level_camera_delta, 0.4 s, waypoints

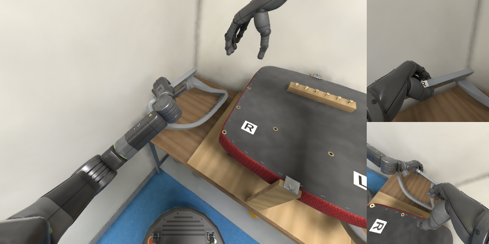R 172 191 407, 15 98 -11, -72 18 66, 74, tips 15 2 124, 21 91 125, 4 91 125, -13 92 122, -28 93 108. L -59 413 537, 23 65 72, 64 46 -62, 15, tips 14 -31 124, 20 -61 125, 5 -62 125, -12 -62 121, -28 -60 109. Base. Head 0 48. Camera 622, 0 78 63, 100 0 0

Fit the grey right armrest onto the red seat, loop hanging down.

R468507541496505493499t500500500i500500500m500500500r500500500l500500500 L531459474520504518485t505468486i500515494m500507497r500503499l500502499 B500500500
